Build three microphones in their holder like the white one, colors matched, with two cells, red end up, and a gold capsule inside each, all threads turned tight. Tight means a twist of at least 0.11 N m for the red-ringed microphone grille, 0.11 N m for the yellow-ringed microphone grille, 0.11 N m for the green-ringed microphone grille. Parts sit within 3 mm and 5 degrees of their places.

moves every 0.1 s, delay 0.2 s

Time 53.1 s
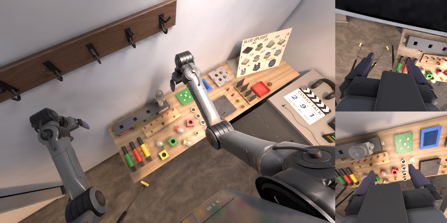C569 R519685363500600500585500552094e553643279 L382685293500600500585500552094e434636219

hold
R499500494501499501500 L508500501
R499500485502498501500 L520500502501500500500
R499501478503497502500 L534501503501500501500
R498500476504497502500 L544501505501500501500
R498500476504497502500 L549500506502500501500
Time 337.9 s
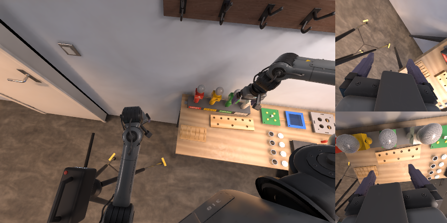C569 R601676323501600500600499499094e643559281 L462684297494599510584500554094e459645203

R495500464500493500500e504491489
R497500479500495500500e503494493
R499500492
R500500499
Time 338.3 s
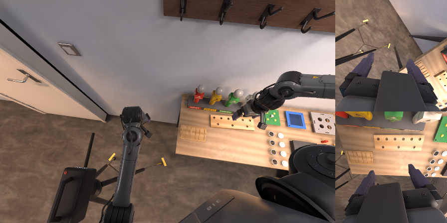C569 R599676305500600501599500513094e645555276 L463683297494599510584500554094e459645203

hold
hold
hold
hold
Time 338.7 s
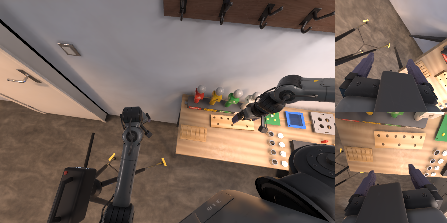C569 R599676304500600500599500514094e645554276 L463683297494599510584500554094e459645203

hold
hold
hold
hold
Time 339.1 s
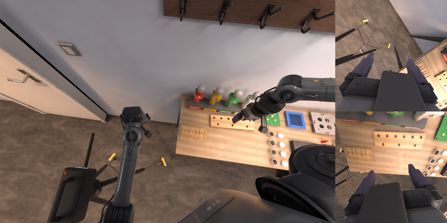C569 R599676304500600500599500514094e645554276 L463683297494599510584500554094e459645203

hold
hold
hold
hold
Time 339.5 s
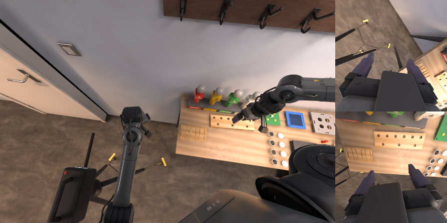C569 R599676304500600500599500514094e645554276 L463683297494599510584500554094e459645203

done
